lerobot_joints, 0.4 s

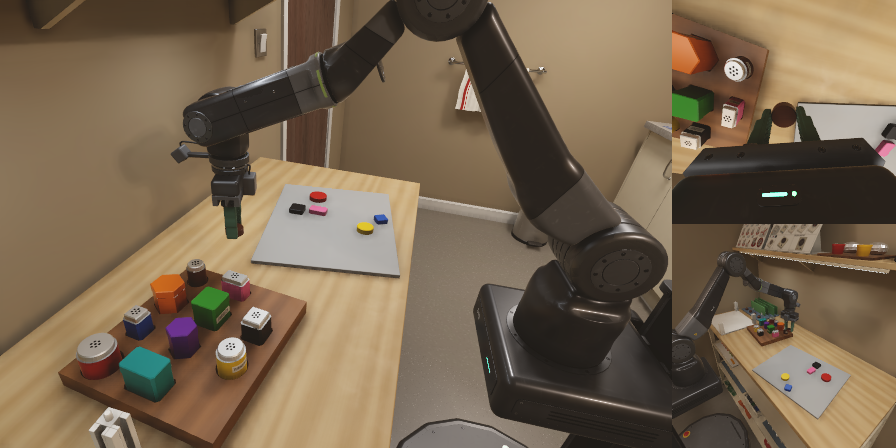R joints -2 51 62 0 66 -13, 678 -49 112, 0 0 -100, 26 -97 0, 35. Torso joints 499. Camera 384 537 497, 13 -86 -50, -98 -20 8
{"j1.pos": -1.5, "j2.pos": 51.4, "j3.pos": 62.2, "j4.pos": 0.0, "j5.pos": 66.3, "j6.pos": -13.4, "grip.pos": 32, "t1.pos": 498.6}

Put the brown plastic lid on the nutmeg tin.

{"j1.pos": -7.7, "j2.pos": 54.4, "j3.pos": 52.7, "j4.pos": 0.2, "j5.pos": 72.7, "j6.pos": -7.3, "grip.pos": 22, "t1.pos": 498.6}
